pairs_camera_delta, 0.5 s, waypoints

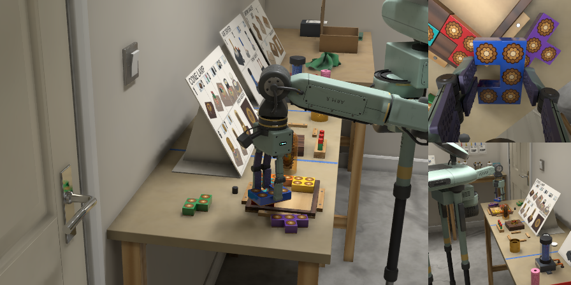R 126 102 1437, -1 94 35, 47 31 -82, 54. Base. Camera 680, 0 -94 -35

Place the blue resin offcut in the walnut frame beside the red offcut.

position x=+52 y=-10 z=+39 rotation rx=+0.0 ry=+31.2 rz=+11.1 grip=-10 | base forward=+0 left=+0 turn_left=+0.0
